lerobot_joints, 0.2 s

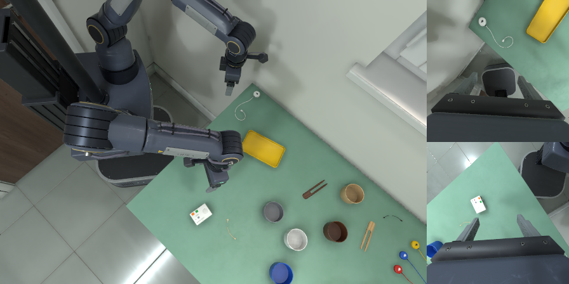R joints 11 10 -4 98 -29 81 -13, 354 -391 954, -24 -11 -96, -14 99 -8, 85. L joints -38 46 -2 68 -15 79 27, 484 -57 966, -1 1 -100, -24 -97 -1, 92. Torso joints 429. Base. Camera 303 -543 1786, 10 30 -95, 99 -13 7
{"right_j1.pos": 11.0, "right_j2.pos": 10.3, "right_j3.pos": -3.8, "right_j4.pos": 98.0, "right_j5.pos": -28.6, "right_j6.pos": 80.8, "right_j7.pos": -13.1, "right_grip.pos": 77, "left_j1.pos": -38.0, "left_j2.pos": 46.0, "left_j3.pos": -2.4, "left_j4.pos": 67.8, "left_j5.pos": -14.6, "left_j6.pos": 79.2, "left_j7.pos": 26.5, "left_grip.pos": 83, "t1.pos": 428.9, "forward.pos": 0.0, "left.pos": 0.0, "turn_left.pos": 0.0}

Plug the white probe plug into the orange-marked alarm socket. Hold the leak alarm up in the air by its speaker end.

{"right_j1.pos": 11.7, "right_j2.pos": 21.0, "right_j3.pos": -5.4, "right_j4.pos": 91.8, "right_j5.pos": -35.0, "right_j6.pos": 85.7, "right_j7.pos": -17.5, "right_grip.pos": 70, "left_j1.pos": -35.2, "left_j2.pos": 52.8, "left_j3.pos": -0.3, "left_j4.pos": 63.1, "left_j5.pos": -16.7, "left_j6.pos": 76.4, "left_j7.pos": 15.8, "left_grip.pos": 53, "t1.pos": 428.8, "forward.pos": 0.1, "left.pos": 0.1, "turn_left.pos": 0.0}
